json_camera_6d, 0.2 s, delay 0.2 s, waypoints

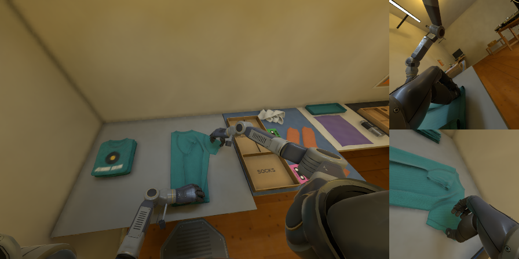R 142 88 830, 0 65 76, -82 -44 38, 41, tips 15 19 125, 21 75 125, 4 75 125, -12 75 121, -27 77 110. L 33 345 642, 65 43 63, -75 50 43, 0, tips 13 -43 123, 21 -46 124, 4 -52 126, -12 -47 122, -28 -49 109. Base. Camera 741, 0 -65 -76
{"right": {"position": [0.142, 0.088, 0.830], "rotation": [-0.576, 0.621, -0.532, -0.818, -0.435, 0.377], "gripper": 0.041, "thumb": [0.015, 0.019, 0.125], "index": [0.021, 0.075, 0.125], "middle": [0.004, 0.075, 0.125], "ring": [-0.012, 0.075, 0.121], "little": [-0.027, 0.077, 0.110]}, "left": {"position": [0.033, 0.345, 0.642], "rotation": [0.126, 0.752, -0.647, -0.749, 0.500, 0.435], "gripper": 0.000, "thumb": [0.013, -0.043, 0.123], "index": [0.021, -0.046, 0.124], "middle": [0.004, -0.052, 0.126], "ring": [-0.012, -0.047, 0.122], "little": [-0.028, -0.049, 0.109]}, "base": [0.000, 0.000, 0.000]}

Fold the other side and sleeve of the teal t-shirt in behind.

{"right": {"position": [0.145, 0.088, 0.831], "rotation": [-0.578, 0.618, -0.533, -0.816, -0.437, 0.379], "gripper": 0.041, "thumb": [0.015, 0.019, 0.125], "index": [0.021, 0.075, 0.125], "middle": [0.004, 0.075, 0.125], "ring": [-0.012, 0.075, 0.122], "little": [-0.027, 0.077, 0.110]}, "left": {"position": [0.033, 0.345, 0.642], "rotation": [0.127, 0.752, -0.646, -0.758, 0.494, 0.426], "gripper": 0.000, "thumb": [0.019, -0.072, 0.108], "index": [0.018, -0.030, 0.116], "middle": [0.005, -0.041, 0.121], "ring": [-0.012, -0.048, 0.122], "little": [-0.028, -0.049, 0.109]}, "base": [0.001, 0.000, 0.000]}
